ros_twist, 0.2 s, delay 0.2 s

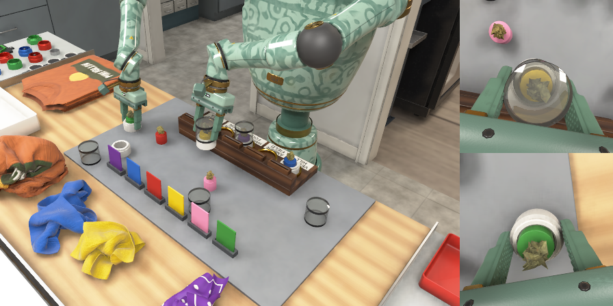R 423 -358 884, 10 0 -99, -2 -100 0, 54. L 410 -34 991, 31 -1 -95, -1 -100 0, 55. Base. Camera 1089 627 1646, -61 -51 -61, -65 76 2

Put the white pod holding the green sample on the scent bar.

right_twist: {linear: {x: -0.086, y: 0.104, z: 0.150}, angular: {x: 0.00, y: -0.01, z: 0.28}}
right_gripper: {position: 0.052}
left_twist: {linear: {x: -0.168, y: 0.140, z: 0.024}, angular: {x: 0.00, y: 0.00, z: 0.00}}
left_gripper: {position: 0.045}
cmd_vel: {linear: {x: 0.000, y: 0.000}, angular: {z: 0.00}}
